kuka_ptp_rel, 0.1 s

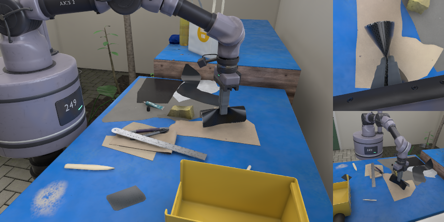R joints -11 75 40 -20 75 -33, 670 124 70, 3 1 -100, -38 93 0, 2. Torso joints 126. Camera 667 -658 477, -22 85 -48, 97 25 0

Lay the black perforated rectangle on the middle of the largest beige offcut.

PTP_REL {A1 -0.03, A2 0.05, A3 0.03, A4 0.03, A5 -0.10, A6 0.06}
GRIP(0.0)
